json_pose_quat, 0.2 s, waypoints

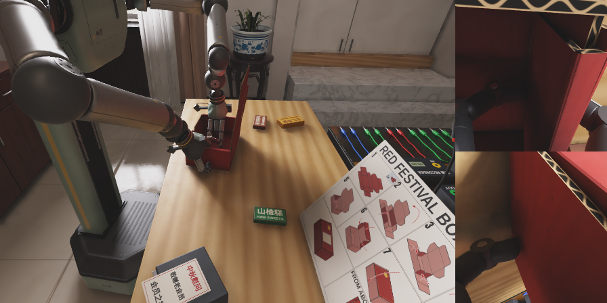R 469 -105 23, 43 39 -81, -14 92 37, 12, tips 0 -19 124, 23 81 143, 0 11 127, -23 78 145. L 464 116 11, 7 10 -99, 4 99 10, 5, tips 0 13 127, 23 -103 128, 0 -9 128, -23 -100 131. Base. Camera 618 -818 586, -10 81 -58, 99 15 3
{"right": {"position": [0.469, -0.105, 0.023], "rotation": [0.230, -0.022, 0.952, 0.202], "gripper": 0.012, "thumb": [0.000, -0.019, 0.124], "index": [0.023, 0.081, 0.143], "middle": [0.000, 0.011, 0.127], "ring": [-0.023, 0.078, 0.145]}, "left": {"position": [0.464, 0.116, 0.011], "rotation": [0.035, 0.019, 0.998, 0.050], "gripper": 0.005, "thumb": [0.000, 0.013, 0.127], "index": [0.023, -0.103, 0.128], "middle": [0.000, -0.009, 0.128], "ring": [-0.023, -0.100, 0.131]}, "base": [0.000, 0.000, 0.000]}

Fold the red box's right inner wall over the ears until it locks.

{"right": {"position": [0.469, -0.107, 0.023], "rotation": [0.242, -0.033, 0.946, 0.215], "gripper": 0.016, "thumb": [0.000, -0.022, 0.123], "index": [0.023, 0.079, 0.144], "middle": [0.000, 0.015, 0.126]}, "left": {"position": [0.464, 0.120, -0.001], "rotation": [0.033, 0.020, 0.996, 0.077], "gripper": 0.000, "thumb": [0.000, 0.001, 0.122], "index": [0.023, -0.097, 0.133], "middle": [0.000, 0.008, 0.119], "ring": [-0.023, -0.093, 0.137]}}
